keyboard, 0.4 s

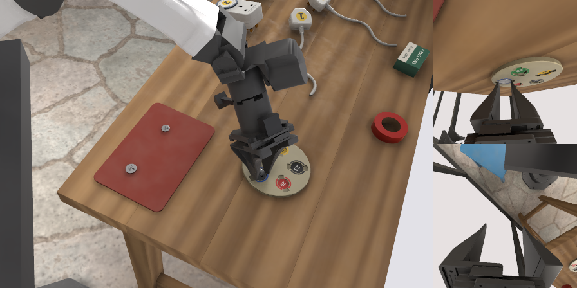R -19 488 -117, 1 100 1, -27 0 96, 75. L 115 629 400, 35 75 -57, 86 0 52, 23. Camera 1447, 5 81 59, 100 -6 0

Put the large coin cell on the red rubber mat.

L> a5 r22 w1 k2 l2 x3
